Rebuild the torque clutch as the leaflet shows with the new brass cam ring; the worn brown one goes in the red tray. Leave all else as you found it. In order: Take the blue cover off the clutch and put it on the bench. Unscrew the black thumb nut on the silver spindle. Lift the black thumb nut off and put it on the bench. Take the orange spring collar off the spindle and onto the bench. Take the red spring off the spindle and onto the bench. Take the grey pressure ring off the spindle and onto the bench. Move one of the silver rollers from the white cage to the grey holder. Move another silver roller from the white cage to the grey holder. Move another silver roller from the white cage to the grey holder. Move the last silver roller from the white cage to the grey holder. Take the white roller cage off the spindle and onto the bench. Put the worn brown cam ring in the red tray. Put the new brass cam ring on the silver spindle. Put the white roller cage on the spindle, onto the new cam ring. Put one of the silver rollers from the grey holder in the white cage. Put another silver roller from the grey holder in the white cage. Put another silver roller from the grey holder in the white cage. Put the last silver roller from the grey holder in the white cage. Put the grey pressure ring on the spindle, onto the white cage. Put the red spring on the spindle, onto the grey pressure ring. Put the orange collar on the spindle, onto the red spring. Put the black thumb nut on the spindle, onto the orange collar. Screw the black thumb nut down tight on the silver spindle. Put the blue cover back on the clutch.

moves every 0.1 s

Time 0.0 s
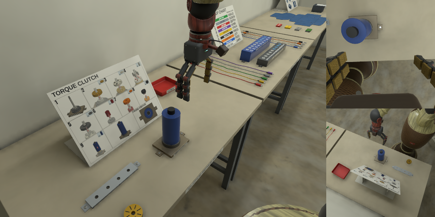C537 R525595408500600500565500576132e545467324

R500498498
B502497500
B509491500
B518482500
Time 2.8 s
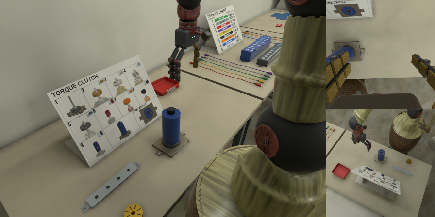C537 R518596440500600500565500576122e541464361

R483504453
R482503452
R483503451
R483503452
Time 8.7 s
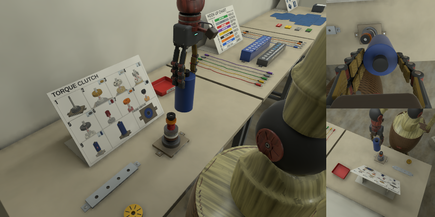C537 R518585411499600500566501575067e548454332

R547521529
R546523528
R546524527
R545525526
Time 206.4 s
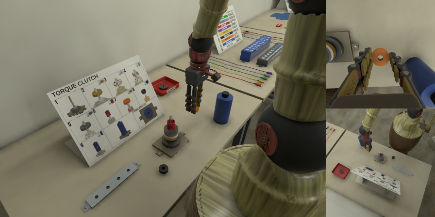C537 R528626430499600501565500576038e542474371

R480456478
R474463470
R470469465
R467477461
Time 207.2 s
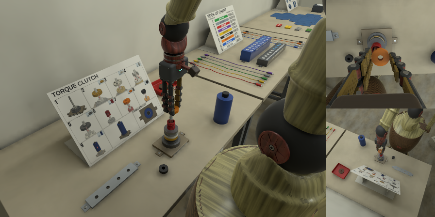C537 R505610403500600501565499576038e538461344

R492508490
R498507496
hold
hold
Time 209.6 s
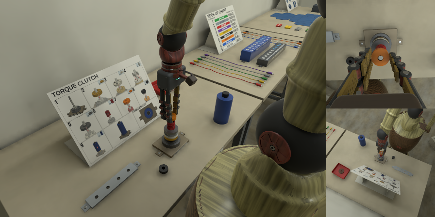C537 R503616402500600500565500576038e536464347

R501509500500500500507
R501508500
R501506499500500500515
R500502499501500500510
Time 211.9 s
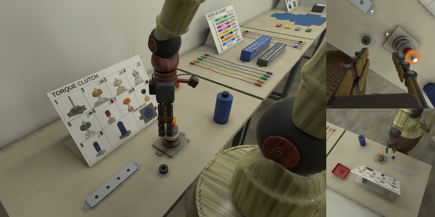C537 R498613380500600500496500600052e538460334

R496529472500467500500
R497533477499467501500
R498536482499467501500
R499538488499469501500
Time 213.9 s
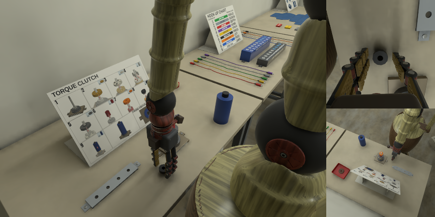C537 R496648368500600500424501565052e516479350

hold
hold
R501499500500500500480
hold
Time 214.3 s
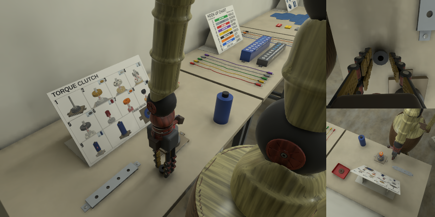C537 R496649368500600500424500565036e516479351

hold
hold
hold
hold
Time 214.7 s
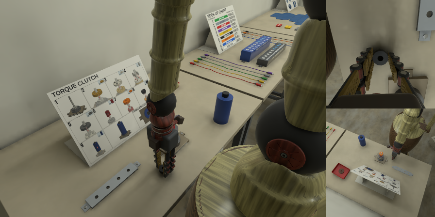C537 R496649368500600500424500565032e516479351

hold
hold
R501491499500499500500
R501481500500498500500
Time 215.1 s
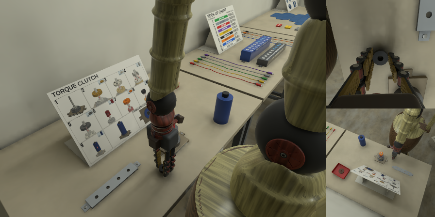C537 R496647368500600500424500565032e516478350

R501466501500492501500
R502454504500485500500
R504449511500479500500
R505449519500476499500
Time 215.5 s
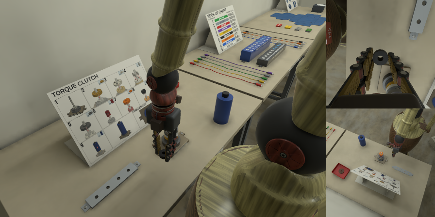C537 R497628371499600500411499545032e528467340

R507453530500475499500
R509457538500474499500
R511464545500474499500
R512470549500474499500
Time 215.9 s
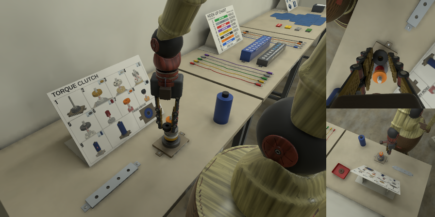C537 R500612387499600500400499509032e538460336

R512480547500474499500
R510489542501475499500
R507501527501481499500
R504506513501487500500
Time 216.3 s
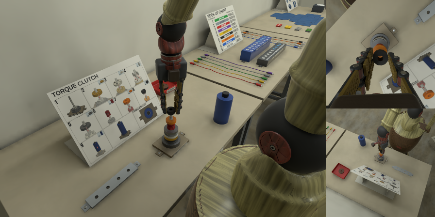C537 R503609402500600499402500478032e538461343

R502505503501493500500
R501501500
hold
hold
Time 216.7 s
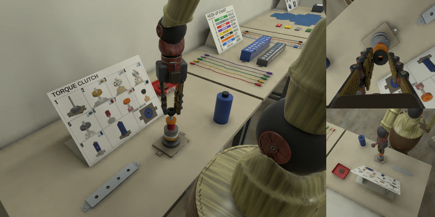C537 R504610402500600500403500474032e538461344

hold
R501500499
R501502499
R501503499
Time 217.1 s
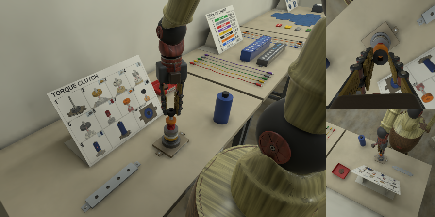C537 R504611402500600500403500474032e537462344

R501504499
R501504499
R501505500
R501504500
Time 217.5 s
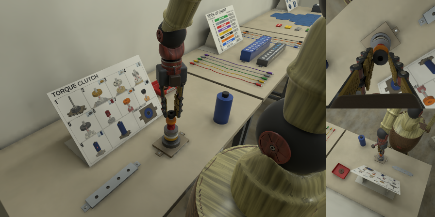C537 R503614402500600500403500474032e536463346

R501504500
R501498499
hold
hold
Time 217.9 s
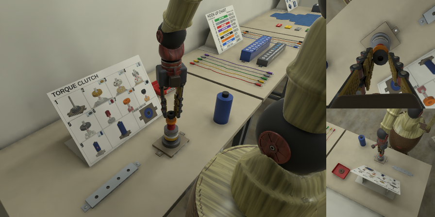C537 R503614402500600500403500475032e536463346

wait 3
R502499500
R502500500500502500500
R501500500500511500500
R501500500500524500500
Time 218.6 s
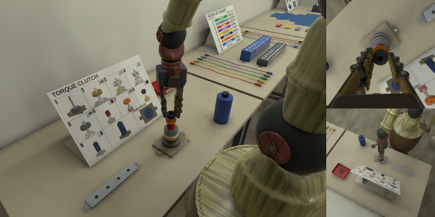C537 R503614402500600500402500481032e536463346

R501500500500539500500
R501500500500550500500
R502500499500555500500
R502500499500557500500
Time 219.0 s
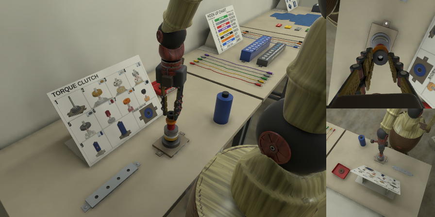C537 R503614402500600500411500545032e536463346

R502500499500557500500
R502500499500557500500
R501500499500557500500
R501500499500557500500
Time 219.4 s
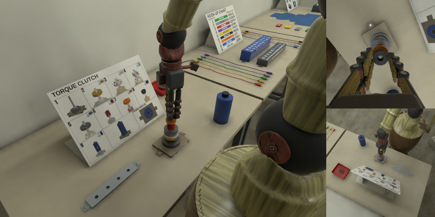C537 R503614402500600500472500596032e536463346

R501500499500557500500
R501500499500557500500
R501500499500557500500
R501500499500557500500
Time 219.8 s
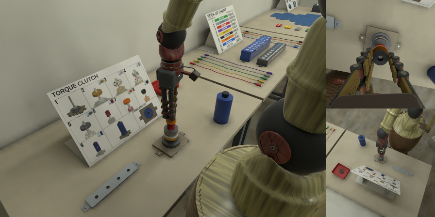C537 R504614402500600500552500586032e536463347

R501500499500557500500
R501500499500557500500
R501500499500557500500
R501500499500557500500
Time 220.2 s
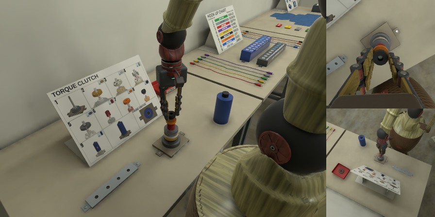C537 R504614402500600500598500520032e536463347

R501500499500557500500
R501500499500557500500
R501500499500557500500
R501500499500557500500
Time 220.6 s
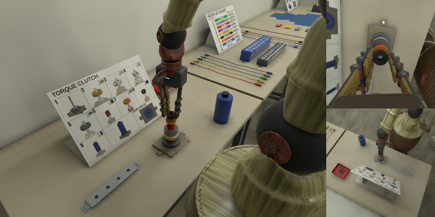C537 R504614402500600500581500442032e536463347

R501500500500557500500
R501500500500557500500
R501500500500557500500
R501500500500557500500
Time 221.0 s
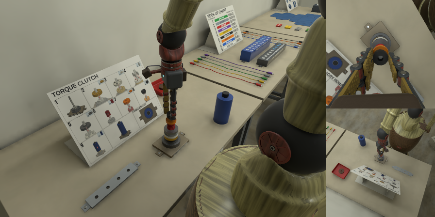C537 R504614402500600500513500401032e536463347

R501500500500557500500
R501500500500555500508
R501500500500545500500
R501500500500533500515
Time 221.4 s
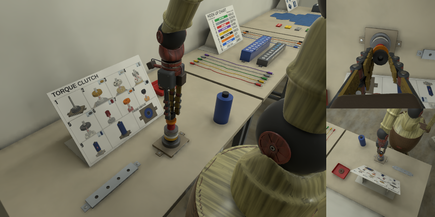C537 R503614402500600500441500419032e536463347

R501500500500519500510
hold
R501498500500492500500
R501498499500477500500
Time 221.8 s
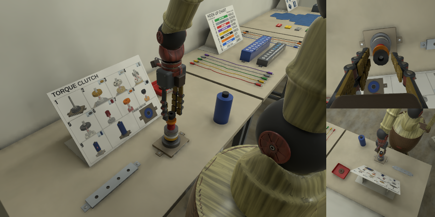C537 R504615402500600500432500427046e536463347

R501498499500462500500
R501499499500451500500
R501499499500446500500
R501499499500445501500
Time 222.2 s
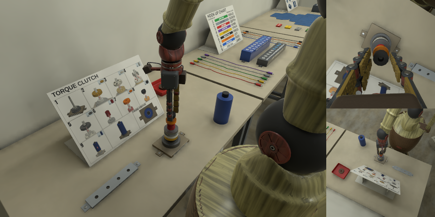C537 R504615402501600500491500400042e536463347

R501498499500445501500
R501498500500445500500
R501498500500445500500
R500499499500445500500
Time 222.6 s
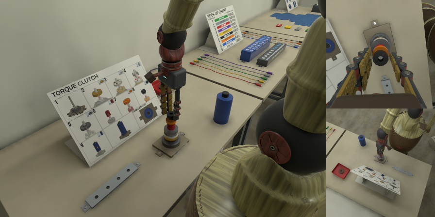C537 R504615402500600500565500424042e536463347

R500499499500445500500
R501499499500445500500
R501498500500445500500
R501498500500445500500
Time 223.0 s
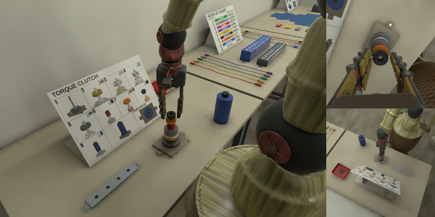C537 R504615402500600500600500495042e536463347

R501499499500445500500
R501499499500445500500
R501499499500444501500
R500498500500444501500
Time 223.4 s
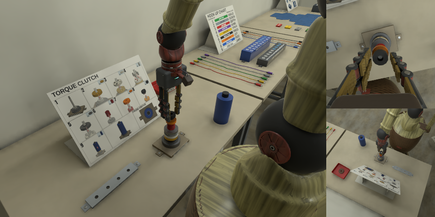C537 R504615402500600500572500569042e536463347

R501499499501445500500
R501499499501445500500
R501499499500445500500
R500498500500445500500
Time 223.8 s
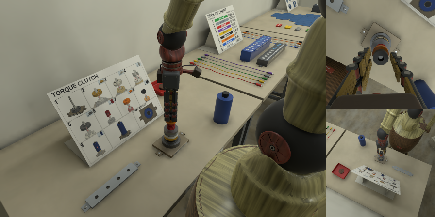C537 R504615402500600500500500600042e536463347

R500498500500445500500
R501498499500445500500
R501499499500445500500
R501499499501447500497
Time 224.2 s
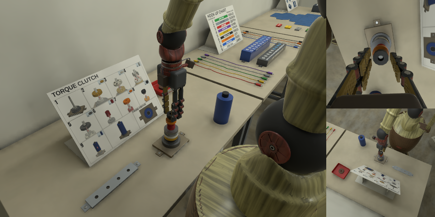C537 R504615402500600499428501569042e536463347

R501499500501456500507
R501498499500468500500
R501498499500483500500
R500499499500494500500
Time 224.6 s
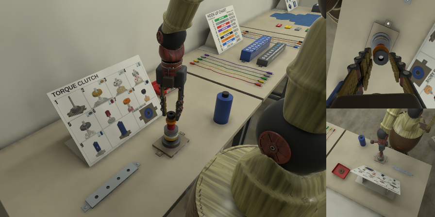C537 R504615402500600500404500527039e536463347

R501499499
R501499500500500500486
R501498500
hold
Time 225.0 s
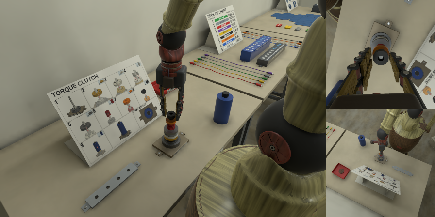C537 R504615402500600500404500526039e536463347

hold
hold
hold
hold
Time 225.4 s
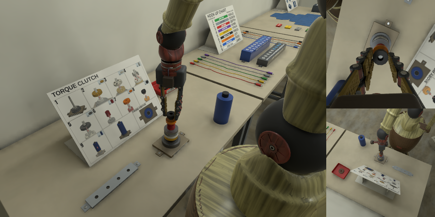C537 R503615402500600500404500526032e536463347

hold
hold
hold
R501499499500512500500
R501499499500525500500
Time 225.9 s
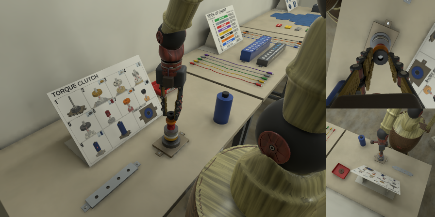C537 R504615402500600500405500532032e536463347

R501499499500538500500
R501499499500548501500
R501499499500554501500
R501499499500555500500
